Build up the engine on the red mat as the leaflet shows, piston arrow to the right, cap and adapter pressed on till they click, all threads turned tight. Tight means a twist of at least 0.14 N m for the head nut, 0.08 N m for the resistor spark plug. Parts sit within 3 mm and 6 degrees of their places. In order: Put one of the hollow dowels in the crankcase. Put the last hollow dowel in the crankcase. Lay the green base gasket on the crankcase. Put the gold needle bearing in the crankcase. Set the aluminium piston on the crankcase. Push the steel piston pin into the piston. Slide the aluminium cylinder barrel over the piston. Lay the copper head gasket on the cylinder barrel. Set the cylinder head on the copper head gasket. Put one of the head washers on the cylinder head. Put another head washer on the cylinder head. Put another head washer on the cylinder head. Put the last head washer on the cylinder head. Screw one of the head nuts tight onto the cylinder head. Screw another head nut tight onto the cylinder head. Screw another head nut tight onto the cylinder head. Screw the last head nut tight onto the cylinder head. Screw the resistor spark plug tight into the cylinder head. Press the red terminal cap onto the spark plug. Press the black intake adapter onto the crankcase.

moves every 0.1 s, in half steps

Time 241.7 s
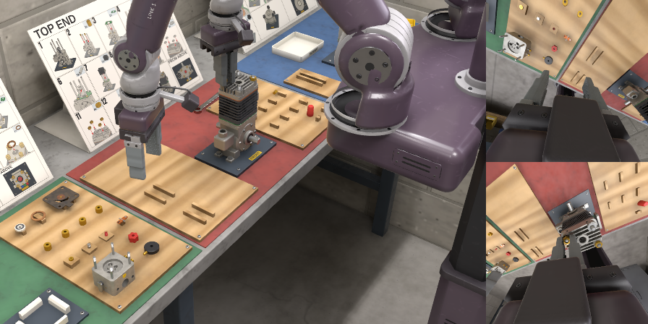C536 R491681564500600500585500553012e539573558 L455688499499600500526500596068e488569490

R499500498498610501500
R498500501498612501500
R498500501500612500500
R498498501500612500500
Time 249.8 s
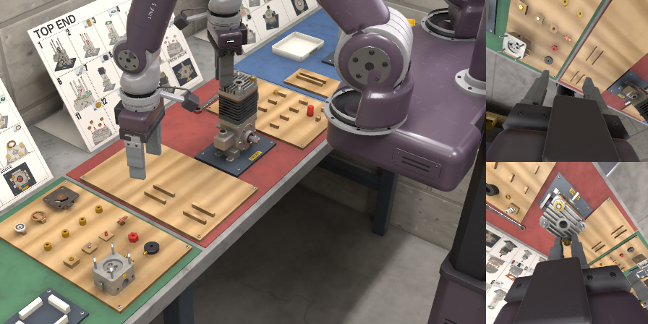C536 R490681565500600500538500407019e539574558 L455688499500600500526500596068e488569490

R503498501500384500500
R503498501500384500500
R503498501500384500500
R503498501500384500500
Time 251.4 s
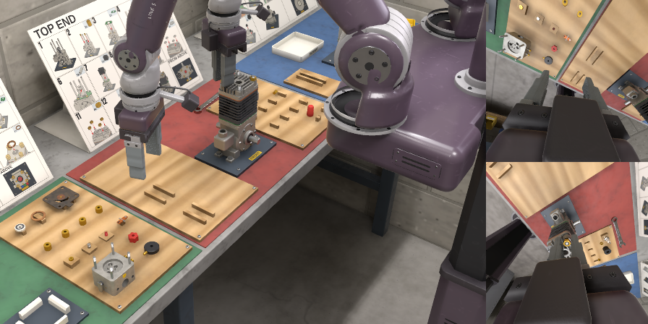C536 R490681565500600500433500574019e539574558 L455688499500600500526500596068e488569490

R504498500500384500500
R503498501501384502500
R504498502501386502500
R503498501500386500500
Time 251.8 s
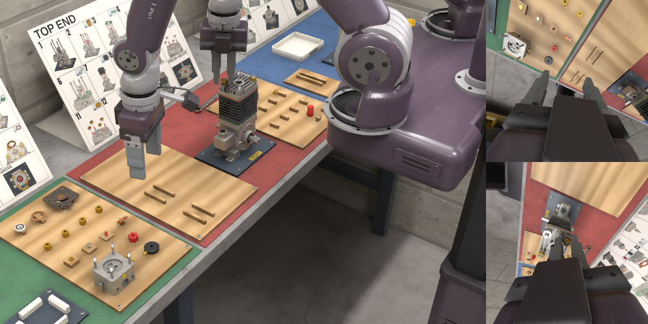C536 R490681565500600500400500496019e539574558 L455688499500600500526500596068e488569490

R503498501500392500481
R503498501500432500500
R503498501501476502500
hold
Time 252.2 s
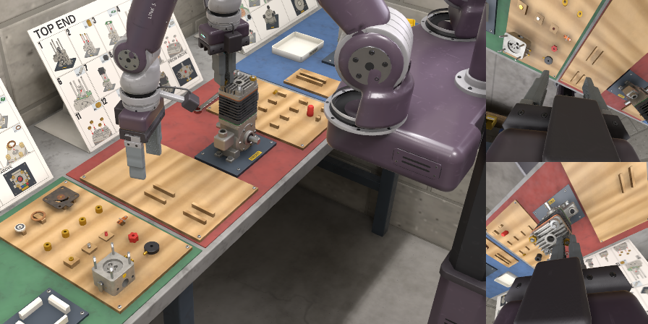C536 R490681565500600500415500447012e539574558 L455688499500600500526500596068e488569490

R503498501500508500500
R503498501500550500500
R503498501500592500500
R503500501500612500500
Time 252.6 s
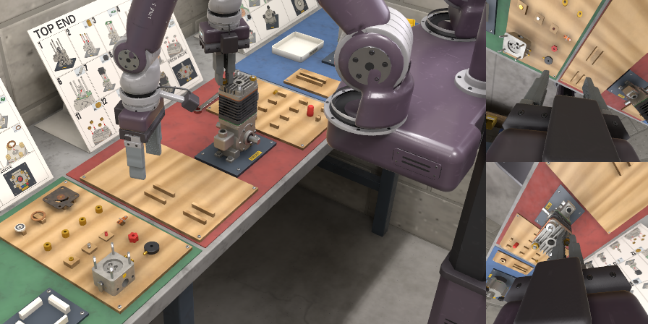C536 R490681565500600500402500480012e539574558 L455688499500600500526500596068e488569490

R503500501500616500500
R503500501500616500500
R503500501500616500500
R503500501500616500500
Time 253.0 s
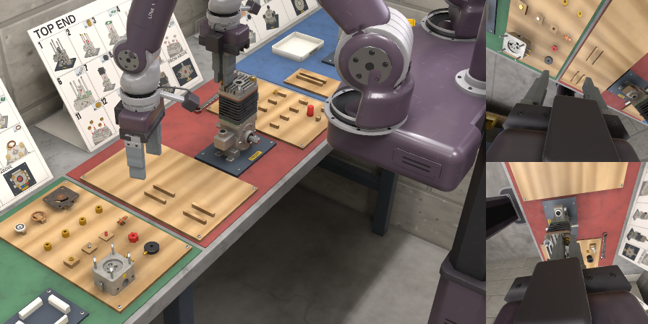C536 R490681565500600500422500562012e539574558 L455688499499600500526500596068e488569490

R503498501498614501500
R503498501498614501500
R503498501500616500500
R503498501500616500500
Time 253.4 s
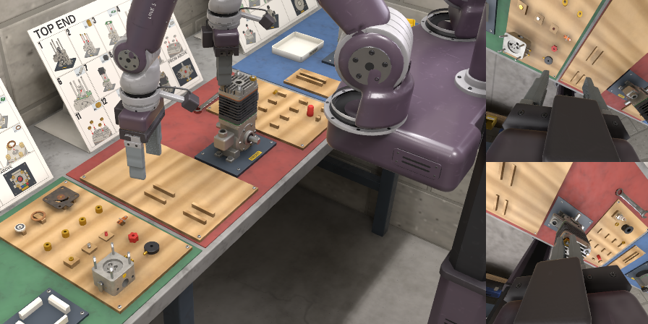C536 R490681565500600500497500600012e539574558 L455688499500600500526500596068e488569490

R503498501500616500500
R503498501500616500500
R503498501498616501500
R503500501498616501500
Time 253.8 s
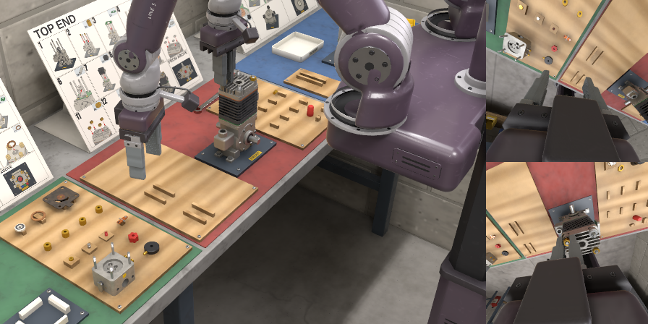C536 R490681565500600500575500566012e539574558 L455688499500600500526500596068e488569490

R503500501500616500500
R503500501500616500500
R503500501500616500500
R503500501500616500500
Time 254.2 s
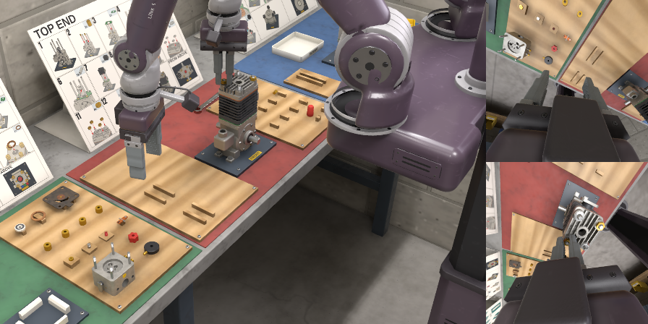C536 R490681565500600500599499485012e539574558 L455688499499600500526500596068e488569490

R503500501500616500500
R503500501500614500500
R503500501500614500500
R503500501500616500500
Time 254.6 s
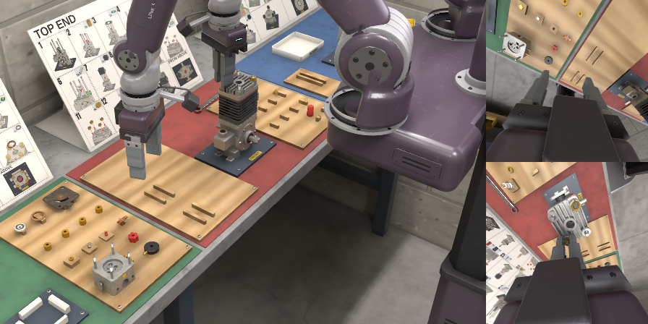C536 R490681565500600499553499415012e539574558 L455688499499600500526500596068e488569490

R503498501500608500500
R503498501500568500500
hold
hold
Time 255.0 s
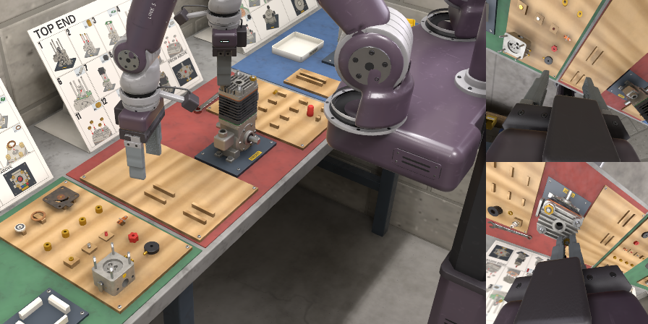C536 R490681565500600499503499400012e539574558 L455688499500600500526500596068e488569490

hold
R503498501501500502510
R503498501501500502507
R503498501500500500500
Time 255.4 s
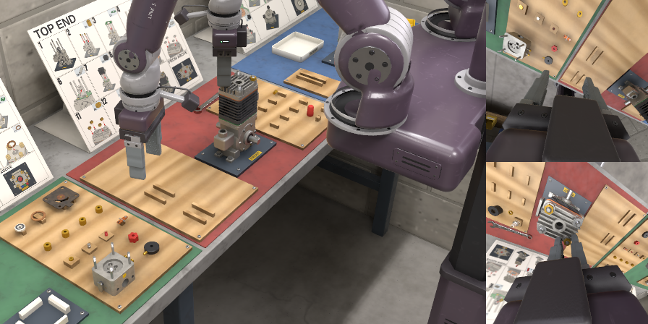C536 R490681565500600500504500400019e539574558 L455688499500600500526500596068e488569490

hold
R503500501500474500500
R503500501500428500500
R503498501500396500500
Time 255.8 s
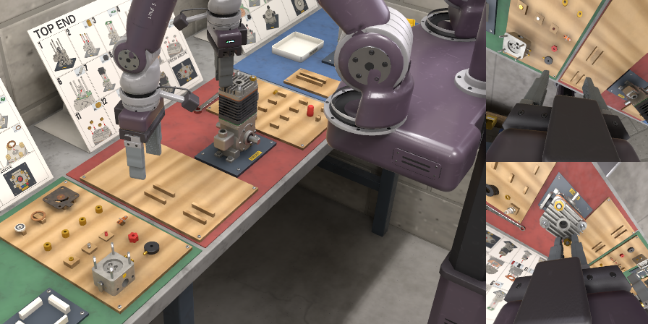C536 R490682565501600500538500407019e539574558 L455688499500600500526500596068e488569490

R503498501500386500500
R504498500500384500500
R504498500500384500500
R503498501498384501500
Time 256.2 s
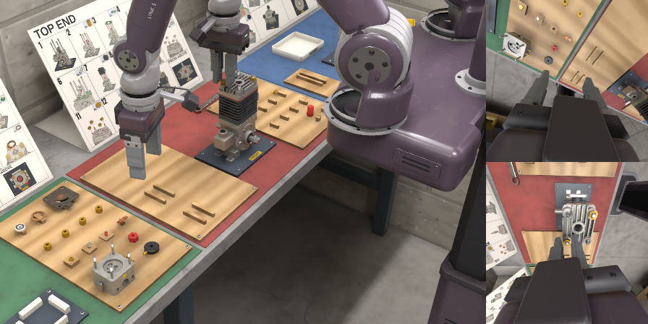C536 R490681565501600500595499469019e539574558 L455688499500600500526500596068e488569490

R503498501498384501500
R503498501500384500500
R503498501500384500500
R503498501500384500500
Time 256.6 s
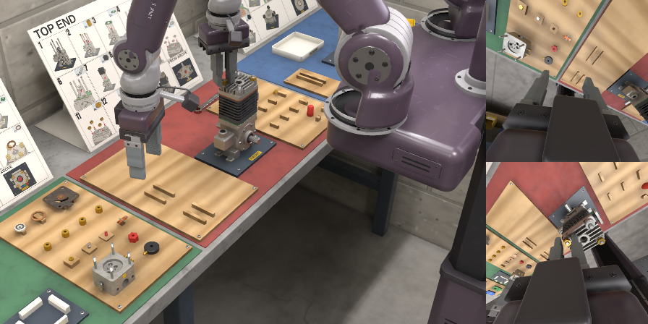C536 R490681565500600500585500553019e539574558 L455688499500600500526500596068e488569490

R503498501501384502500
R503498501500386500500
R504498500500386500500
R503498501500384500500
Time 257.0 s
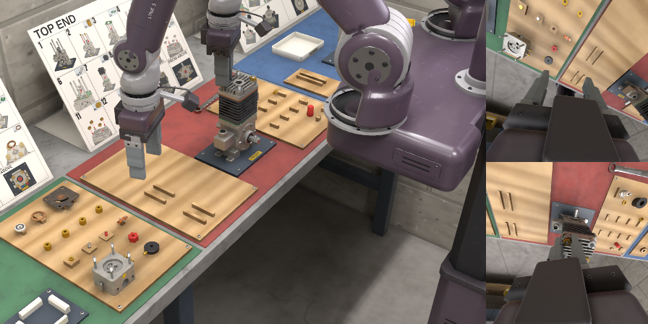C536 R490681565500600500514500599019e539574558 L455688499500600500526500596068e488569490

R503498501500384500500
R503498501500384500500
R503498501501384502500
R503498501501384502500
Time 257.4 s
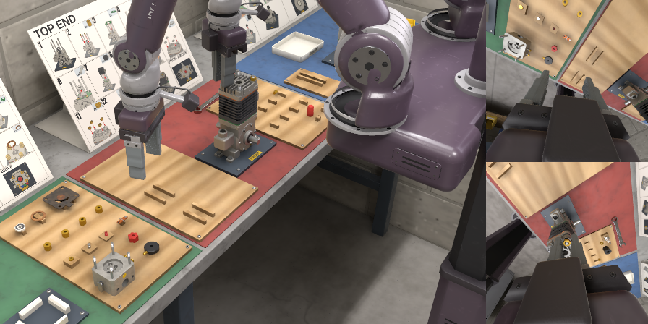C536 R490681565500600500433500574019e539574558 L455688499500600500526500596068e488569490

R504498500500384500500
R504498500500384500500
R503500501500384500500
R503500501501386502500
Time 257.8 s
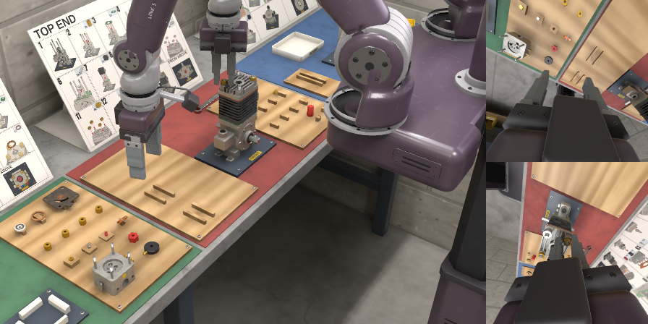C536 R490682565501600500400501496019e539574558 L455688499500600500526500596068e488569490

R503498501501386502500
R503498501500410500481
R503498501500456500500
hold
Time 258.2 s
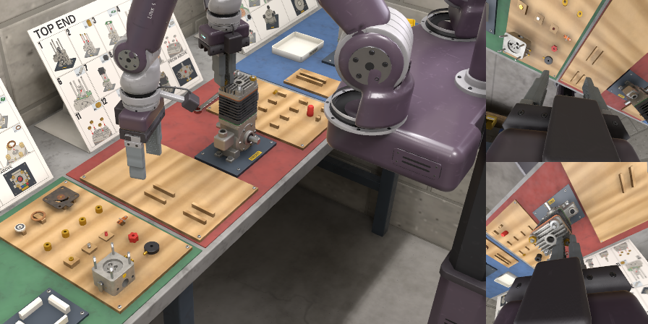C536 R490681565500600500415500447012e539574558 L455688499499600500526500596068e488569490

hold
R503498501500526500500
R503498501500572500500
R503498501500606500500
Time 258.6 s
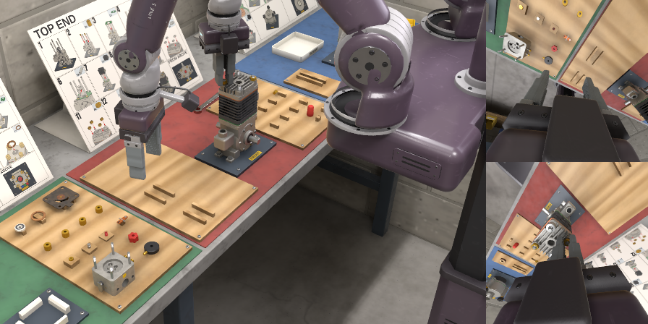C536 R490682565501600500402500480012e539574558 L455688499500600500526500596068e488569490

R503498501500616500500
R503498501500616500500
R503498501500616500500
R503498501500616500500
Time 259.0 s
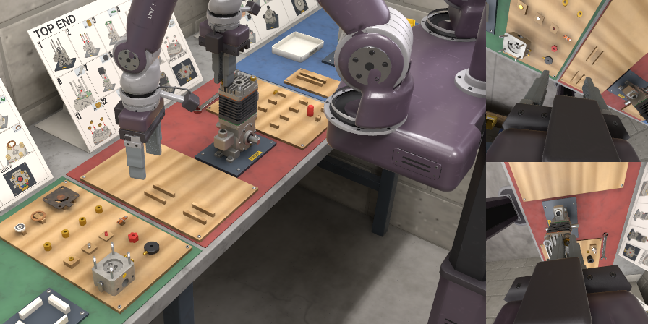C536 R490682565500600500422501562012e539574558 L455688499500600500526500596068e488569490

R503498501500614500500
R503498501500614500500
R503498501500616500500
R503498501500616500500
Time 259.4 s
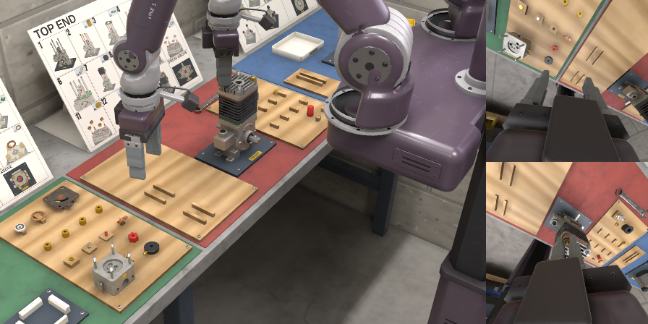C536 R490682565501600500497500600012e539574558 L455688499500600500526500596068e488569490

R503498501500616500500
R503498501500616500500
R503498501498616501500
R503498501498616501500
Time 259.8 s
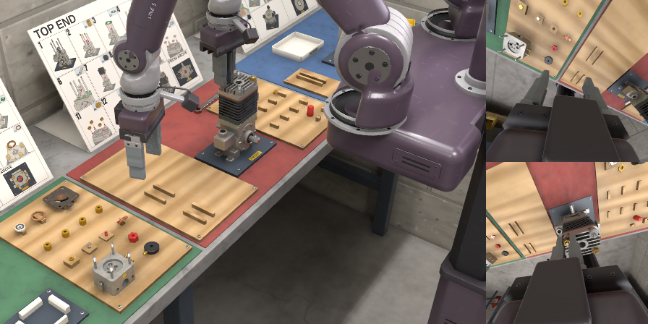C536 R490682565501600499575500566012e539574558 L455688499500600500526500596068e488569490

R503498501500616500500
R503498501500616500500
R503498501500616500500
R503498501500614500500
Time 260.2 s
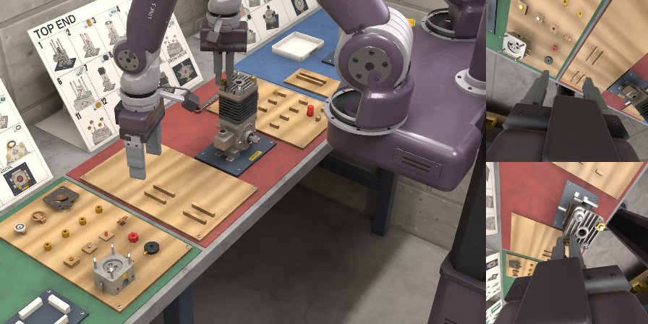C536 R490682565501600499599499485012e539574558 L455688499500600500526500596068e488569490

R503498501501614502500
R503498501501616502500
R503498501500616500500
R503498501500616500500
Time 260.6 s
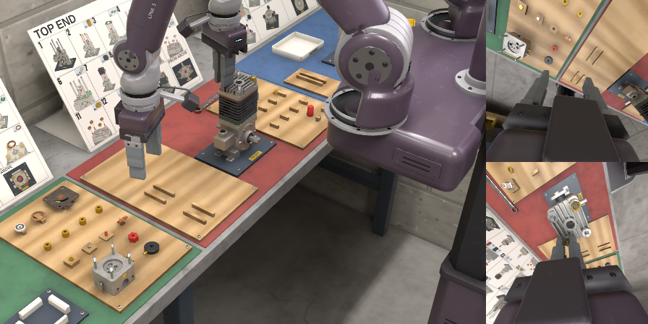C536 R490682565500600500553500415012e539574558 L455688499499600500526500596068e488569490

R503498501500616500500
R503498501500590500500
R503498501500544500500
hold
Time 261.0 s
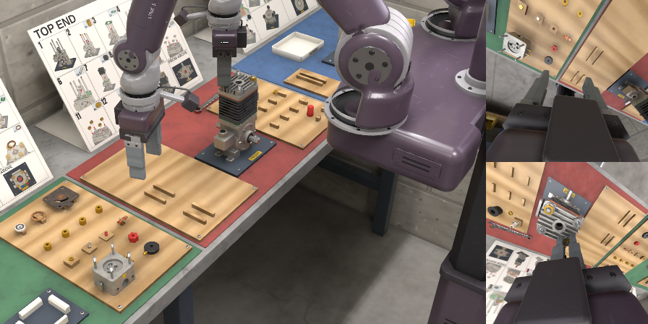C536 R490682565500600500503500400012e539574558 L455688499499600500526500596068e488569490

hold
R503498501500500500510
R503498501500500500507
hold
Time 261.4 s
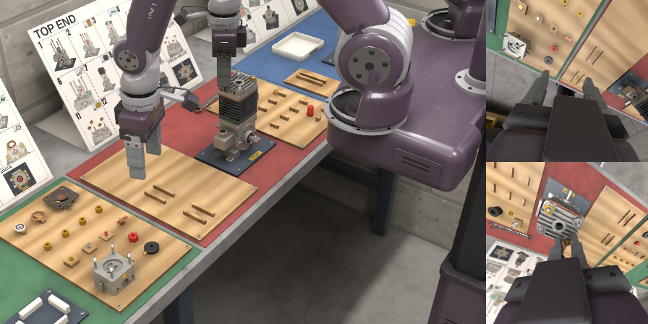C536 R490682565501600500503500400019e539574558 L455688499500600500526500596068e488569490

hold
R503498501501492502500
R503498501501452502500
R504498500500408500500
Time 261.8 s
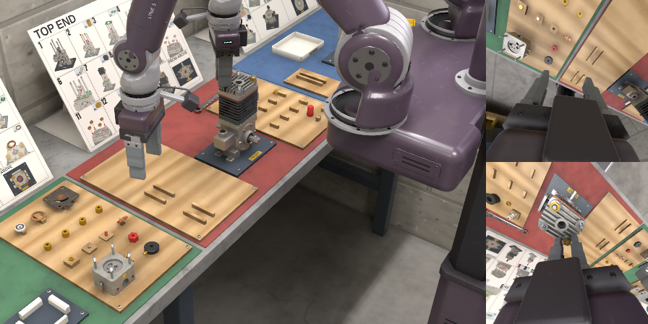C536 R490682565500600500528500404019e539574558 L455688499500600500526500596068e488569490

R504498500500388500500
R503498501500384500500
R503498501500384500500
R503498501500384500500
